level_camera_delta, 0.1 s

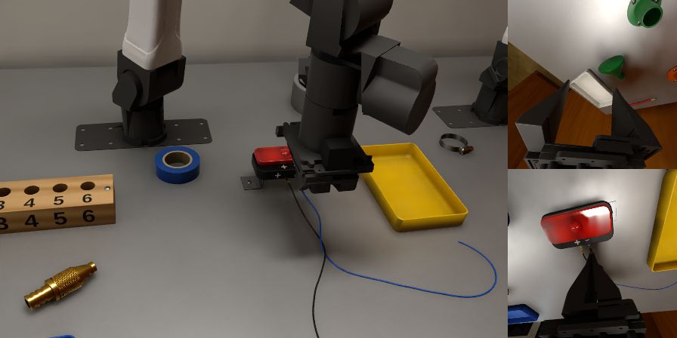R 93 410 521, 0 100 -2, 98 0 22, 1. L 526 320 517, 2 93 -37, 72 24 65, 75. Camera 453, 5 60 80, 100 -8 0

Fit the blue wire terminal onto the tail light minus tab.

R500499501500500500499
